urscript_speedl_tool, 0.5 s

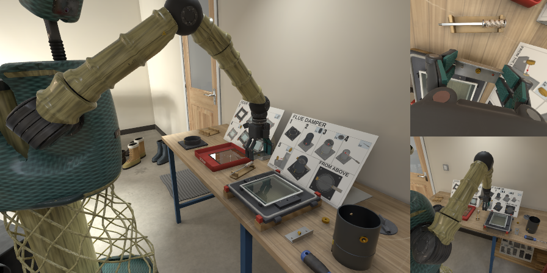R 222 441 977, 1 100 0, 90 -1 43, 90. Base. Camera 568, -2 33 94, 100 6 0

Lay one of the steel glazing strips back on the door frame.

speedl(in_tool([-0.094, -0.130, 0.022, 0.00, -0.01, -0.02]), a=5)
rq_move(63)
set_base([0.000, 0.000, 0.000])
